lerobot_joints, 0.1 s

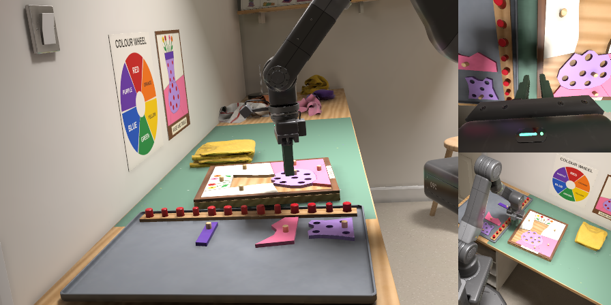R joints 17 42 99 0 40 -8, 461 -194 91, 0 0 -100, -16 -99 0, 21. Torso joints 430. Base. Camera 733 960 420, -11 -97 -23, -98 14 -10
{"j1.pos": 17.4, "j2.pos": 41.8, "j3.pos": 98.6, "j4.pos": -0.2, "j5.pos": 39.8, "j6.pos": -8.2, "grip.pos": 19, "t1.pos": 429.6, "forward.pos": 0.0, "left.pos": 0.0, "turn_left.pos": 0.0}

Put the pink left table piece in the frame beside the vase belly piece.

{"j1.pos": 10.2, "j2.pos": 41.5, "j3.pos": 99.3, "j4.pos": 0.5, "j5.pos": 39.2, "j6.pos": -5.3, "grip.pos": 19, "t1.pos": 429.6, "forward.pos": 0.0, "left.pos": 0.0, "turn_left.pos": 0.0}
